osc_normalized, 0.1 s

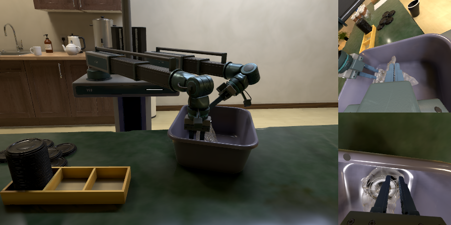R 726 280 37, 0 0 -100, -30 -95 0, 20. L 574 339 135, 18 -79 -59, -90 10 -42, 2. Camera 1358 133 426, -93 8 -35, 8 100 1

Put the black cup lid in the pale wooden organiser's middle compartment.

[0.000, 0.000, 0.000, 0.000, 0.000, 0.000, 0.50, -0.066, 0.017, -0.019, 0.034, 0.020, -0.002, 1.00]
